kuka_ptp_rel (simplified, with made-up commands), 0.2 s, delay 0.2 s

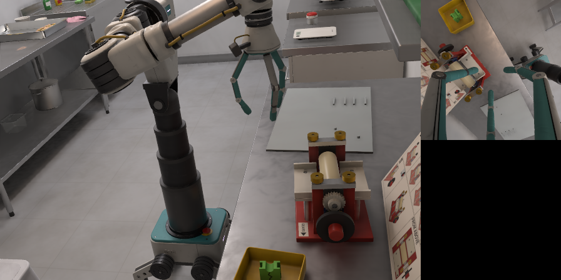R joints 100 80 -78 92 -88 111 75, 439 -478 274, 0 0 -100, -46 89 0, 70, tips 0 -41 199, 36 21 200, -35 20 199. Torso joints 388. Base. Camera 590 -1459 727, -26 85 -46, 97 22 -13

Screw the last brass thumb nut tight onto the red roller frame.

END
